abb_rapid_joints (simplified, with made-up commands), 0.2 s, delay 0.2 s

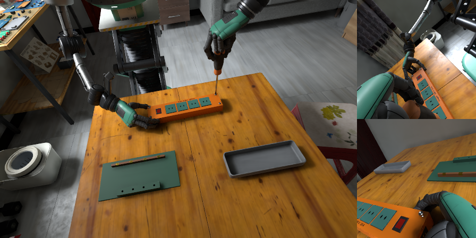R joints 15 13 -27 86 69 -42 4, 467 48 704, -20 81 -55, 97 24 0, 68, tips 15 6 124, 24 90 125, 7 88 125, -10 43 56, -22 42 51. L joints 116 81 -117 101 130 -69 -82, 428 314 894, 1 -4 -100, 0 100 -4, 24, tips 14 -27 124, 23 -65 125, 6 -67 126, -10 -43 56, -21 -38 54. Torso joints 218. Base. Camera 961 143 1237, -64 0 -77, 13 99 -10
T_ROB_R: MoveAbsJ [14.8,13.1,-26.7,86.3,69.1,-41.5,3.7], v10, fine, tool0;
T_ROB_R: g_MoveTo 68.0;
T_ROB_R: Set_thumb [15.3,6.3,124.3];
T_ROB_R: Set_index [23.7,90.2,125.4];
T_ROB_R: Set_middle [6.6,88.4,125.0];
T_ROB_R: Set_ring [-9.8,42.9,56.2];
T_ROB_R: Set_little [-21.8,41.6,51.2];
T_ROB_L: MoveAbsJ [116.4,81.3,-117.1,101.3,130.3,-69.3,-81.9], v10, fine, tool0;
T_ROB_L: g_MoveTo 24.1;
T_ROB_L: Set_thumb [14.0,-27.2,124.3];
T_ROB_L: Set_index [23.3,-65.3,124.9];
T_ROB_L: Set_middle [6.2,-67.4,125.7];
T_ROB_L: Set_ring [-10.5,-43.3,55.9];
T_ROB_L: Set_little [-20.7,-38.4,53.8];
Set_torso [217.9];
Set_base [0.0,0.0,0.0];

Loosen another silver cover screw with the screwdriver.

T_ROB_R: MoveAbsJ [14.9,13.2,-26.7,86.5,69.0,-41.7,4.0], v10, fine, tool0;
T_ROB_R: g_MoveTo 53.5;
T_ROB_R: Set_thumb [17.7,36.3,121.0];
T_ROB_R: Set_index [22.0,73.7,125.3];
T_ROB_R: Set_middle [6.4,71.7,122.4];
T_ROB_R: Set_ring [-10.1,42.4,56.0];
T_ROB_R: Set_little [-21.3,41.1,51.5];
T_ROB_L: MoveAbsJ [119.4,96.1,-118.3,120.6,102.4,-48.8,-31.0], v400, fine, tool0;
T_ROB_L: g_MoveTo 9.4;
T_ROB_L: Set_thumb [16.9,-54.4,115.1];
T_ROB_L: Set_index [21.6,-53.6,120.9];
T_ROB_L: Set_middle [5.7,-52.2,119.9];
T_ROB_L: Set_ring [-10.6,-43.4,55.5];
T_ROB_L: Set_little [-19.8,-38.4,54.0];
Set_base [-0.1,-0.1,0.0];
